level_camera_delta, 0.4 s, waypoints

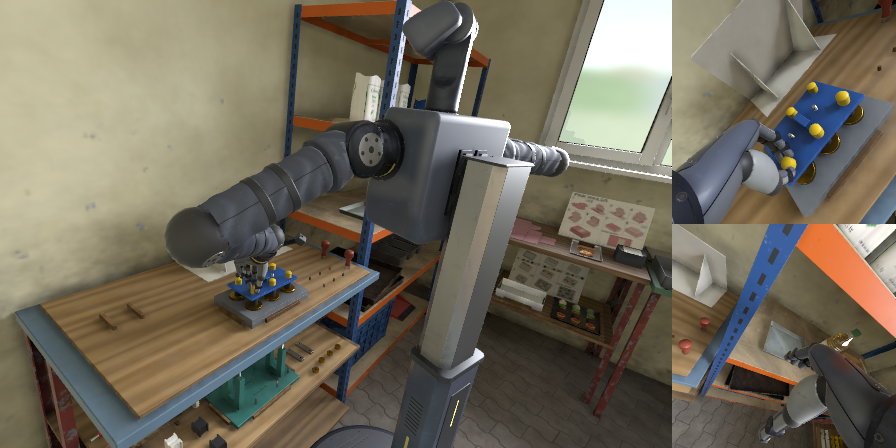R 367 251 1345, 0 100 0, -65 0 76, 96, tips 15 -12 123, 21 106 124, 4 106 125, -13 107 122, -28 104 102. L -172 526 877, 0 100 0, 58 0 -81, 11, tips 15 -33 124, 23 -58 125, 6 -60 125, -10 -43 56, -22 -42 51. Base. Camera 632, 4 33 94, 99 -12 0

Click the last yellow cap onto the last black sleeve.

R500500500 L499502500500500500489t502474489i497514494m499513494r500500500l500500500 B500500500
